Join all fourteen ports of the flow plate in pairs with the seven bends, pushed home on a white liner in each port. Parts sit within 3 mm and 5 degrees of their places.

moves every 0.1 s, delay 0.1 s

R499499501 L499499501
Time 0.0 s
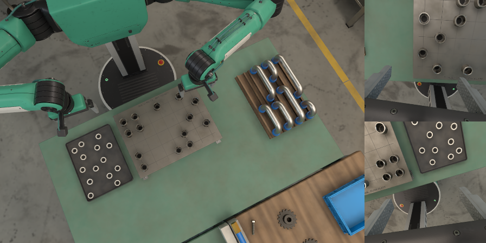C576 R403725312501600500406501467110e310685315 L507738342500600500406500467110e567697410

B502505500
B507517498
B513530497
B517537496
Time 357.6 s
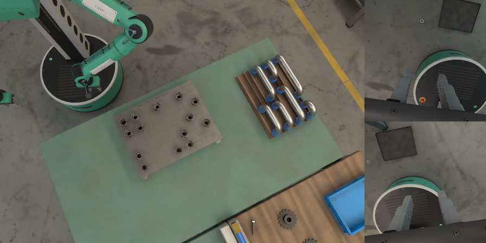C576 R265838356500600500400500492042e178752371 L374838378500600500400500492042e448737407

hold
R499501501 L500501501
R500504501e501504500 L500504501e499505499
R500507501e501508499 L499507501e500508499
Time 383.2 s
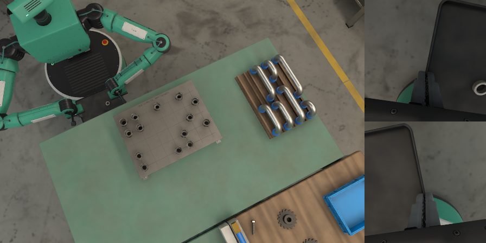C576 R326912362500600500409500458003e237851337 L392912392500600500409500458002e462837448

R500480501e501481500 L500480501e500481500
R500480501e501481500 L500480501e500481500
R500480500e500481500 L500480500e500481500
R500478500e500480500 L500478500e500480500
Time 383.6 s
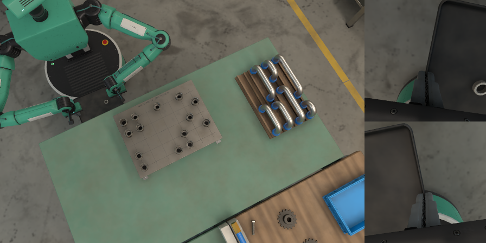C576 R326904362500600500409500458003e238843337 L392904393500600500409500458002e462828448

R499478500e500479500 L499477500e500479499
R499478501e500480500 L499478501e500480499
R500479501e501481500 L500479501e500481500
R500480500e501481500 L500480501e500481500
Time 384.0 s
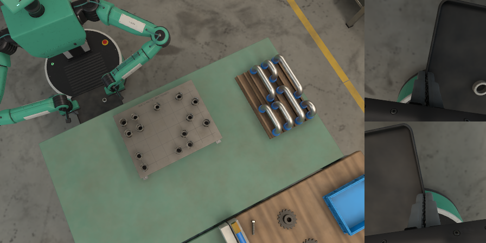C576 R326895362500600500409500458003e237834337 L392895393500600500409500458002e462819448

R500480500e500481500 L499480500e500481499
R499480500e500481500 L499480500e500481499
R500479501e500481500 L500479500e500481500
R500478501e501479500 L500478501e500480500
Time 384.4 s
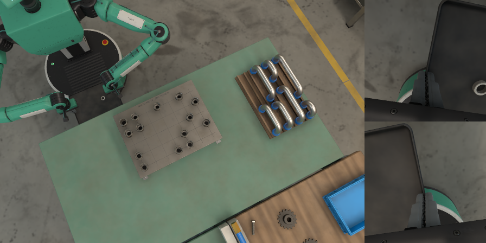C576 R326886362499600500409500458003e237825337 L392886392500600500409500458002e462811448

R500477501e501478500 L500477501e500479500
R499477500e500478500 L499477501e500478499
R499479500e500480500 L499479500e500479499
R500479500e500480500 L500479500e500481499
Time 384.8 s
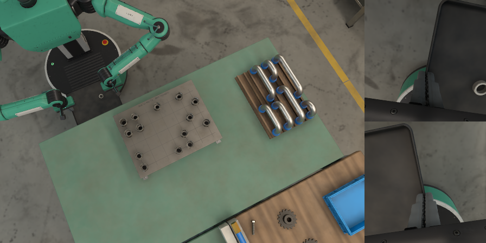C576 R326877362499600500409500458003e237816337 L392877393500600500409500458002e462801448

R500479501e501480500 L500478501e500480500
R500479501e501480500 L500478501e500480500
R499478501e500480500 L499478500e500480499
R499479500e500480500 L499479500e500480499
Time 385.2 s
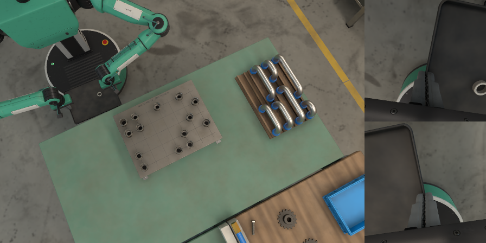C576 R327868362500600500409500458003e237807337 L392868393500600500409500458002e462792448

R500479500e501480500 L500479501e500480499
R500480501e501481500 L500480501e500481500
R499479501e501480500 L500479501e500481500
R499479500e500480500 L499478500e500480499
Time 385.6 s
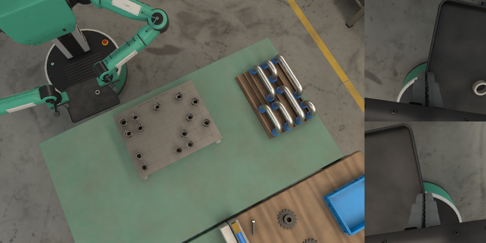C576 R326859362499600500409500458003e238798337 L392859393500600500409500458002e462784448

R499479500e500480500 L499479500e500480499
R500481501e501481500 L500481501e500481499
R500483501e501482500 L500483501e500483500
R500485500e500484501 L500485501e499484499
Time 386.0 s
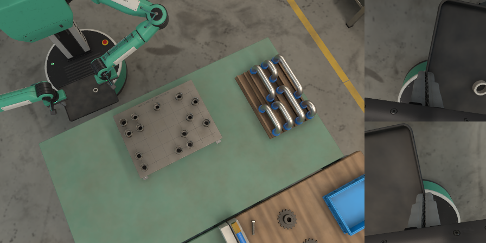C576 R327851362500600500409500458003e237790337 L392851392500600500409500458002e462775448

R499488500e500488501 L499488500e499488499
R499492501e501493500 L499492501e499493499
Re502498500
hold
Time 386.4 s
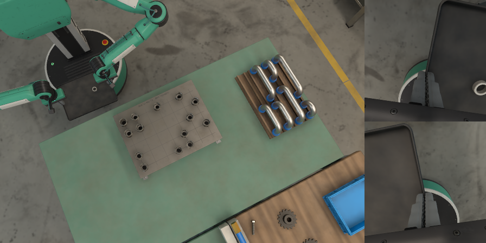C576 R326847362500600500409500458003e237784337 L392847392500600500409500458002e462770448

hold
L500497500
R500495500 L500495500
R499491500e501492500 L499492501e500493499
R499487501e501487500 L499487501e500488499
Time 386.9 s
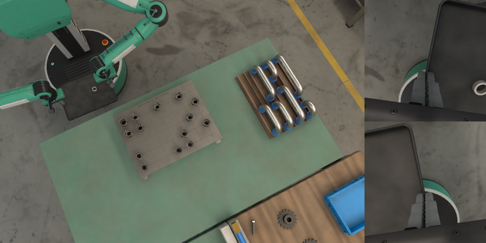C576 R326846362500600500409500458003e237784337 L392846392500600500409500458002e462769448

R500484501e501484500 L500483501e500484499
R500481501e501482500 L500480501e500482500
R499476500e501478500 L499476501e500479500
R499473501e500476499 L499473501e500477500
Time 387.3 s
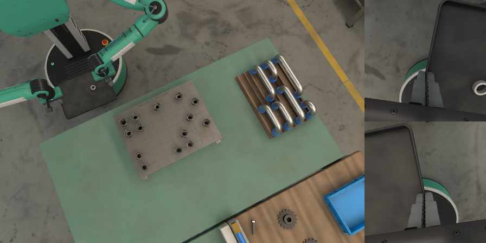C576 R327840362500600500409500458003e237777337 L392840392500600500409500458002e462762448

R499473501e501477499 L500473500e500477500
R500476500e501479500 L500476500e500479500
R500479500e501480500 L500478501e500479499
R499479501e501480500 L499479501e500480499
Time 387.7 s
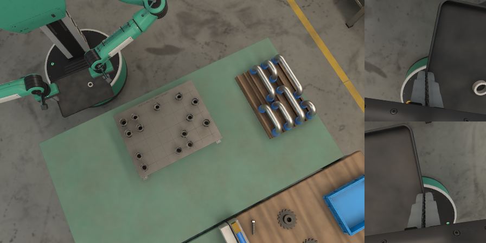C576 R326829362500600500409500458003e237767337 L392829392500600500409500458002e462753448

R499479501e500480500 L499480501e500481499
R499478501e501480500 L499479501e500480499
R500479501e501481500 L500479501e500481499
R500480500e501481500 L500479500e500481499
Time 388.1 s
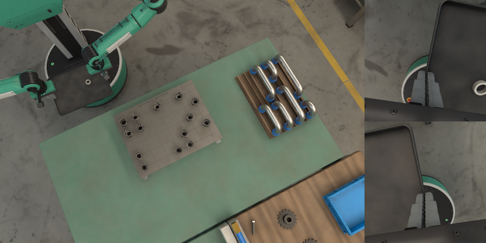C576 R326820362499600500409500458003e237758337 L392820393500600500409500458002e462744448

R500481500e500481500 L500480500e499481499
R499479501e500479500 L499478501e500480499
R499478501e501479500 L499478501e500480499
R499478501e501480500 L499478501e500480499
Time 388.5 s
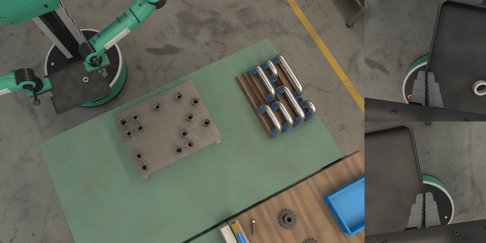C576 R327811362500600500409500458003e237749337 L392811392500600500409500458002e462735448

R499479501e501481500 L499479501e500480499
R499480501e501481500 L499480501e500481499
R500480500e501481500 L500480500e500482500
R500479500e501480500 L500479500e500481500
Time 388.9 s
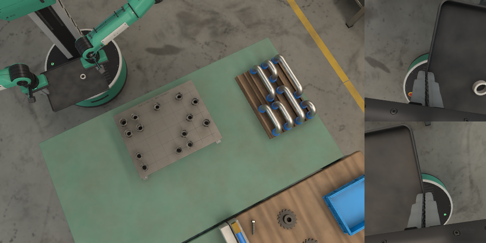C576 R326803362499600500409500458003e237741337 L392803392500600500409500458002e462726448

R499479501e501480500 L499479501e500480499
R499481501e500481500 L499480501e500481499
R499480501e501481500 L499479501e500481499
R499479501e501481500 L499479501e500481499
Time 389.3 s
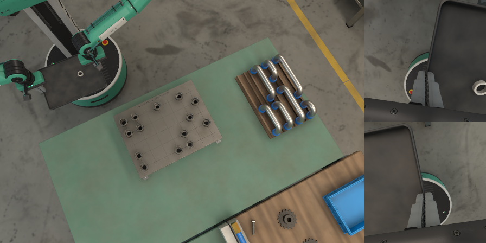C576 R326794362500600500409500458003e237732337 L392794392500600500409500458002e462718448

R500480501e501481500 L500481501e500481500
R500479501e501480500 L500479501e500480500
R500478501e501479500 L499478501e500479499
R499479501e500479500 L499479501e499479499
